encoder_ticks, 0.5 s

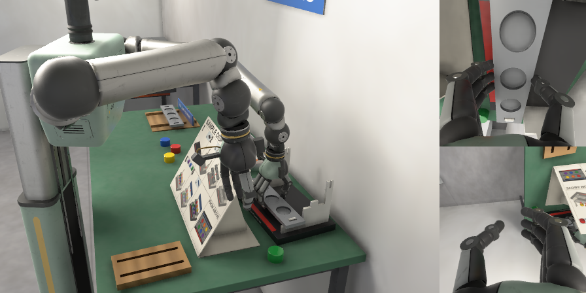R joints 137 62 -125 111 -82 18 27, 499 -369 1131, 13 4 -99, -31 95 0, 29, tips 0 -24 145, 23 23 147, 0 22 147, -23 22 147. L joints 93 0 -121 61 -64 18 -1, 610 18 887, -1 1 -100, 91 41 0, 62, tips 0 41 145, 23 -38 147, 0 -38 146, -23 -38 147. Torso joints 786. Base. Camera 466 -1142 1617, -2 90 -43, 100 3 1
3607,2753,622,3311,1109,2253,2356,29,0,-24,145,23,23,147,0,22,147,-23,22,147,3112,2044,670,2744,1320,2247,2035,62,0,41,145,23,-38,147,0,-38,146,-23,-38,147,786,0,0,2048

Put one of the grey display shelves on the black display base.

3607,2753,622,3310,1110,2253,2356,29,0,-25,145,23,23,147,0,22,147,-23,23,147,3105,2043,669,2741,1324,2244,2035,60,0,42,145,23,-38,146,0,-39,147,-23,-39,147,786,0,0,2048
